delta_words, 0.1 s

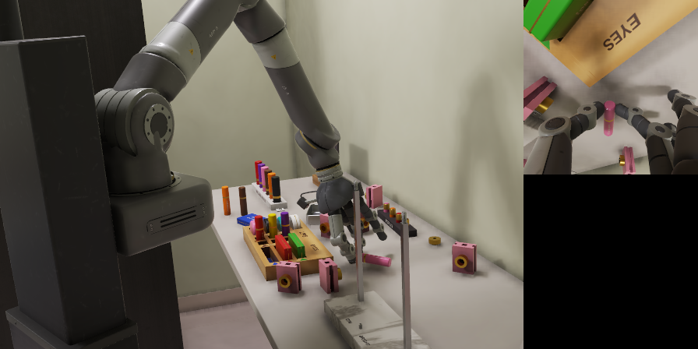R 173 549 1397, 24 96 -17, 51 2 86, 15, tips 0 -22 176, 30 99 174, 0 16 178, -30 103 172. Base. Camera 593, -2 24 97, 100 8 0

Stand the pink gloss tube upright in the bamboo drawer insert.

R up 1 tipaway 0 close 15t500505499i500501500m500494498r500497501 B500500500
